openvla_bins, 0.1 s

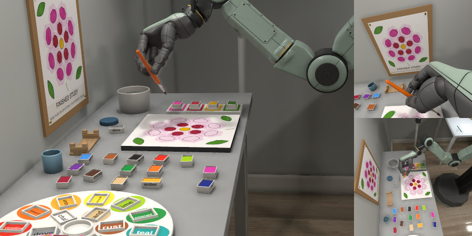R -66 -123 1338, -21 89 -39, -89 -1 45, 6, tips 20 42 149, 31 66 150, 8 69 150, -14 52 68. Camera 425, -5 -96 -29

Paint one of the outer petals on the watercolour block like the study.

118 120 143 124 127 129 0 128 128 128 128 128 128 128 128 128 128 128 128
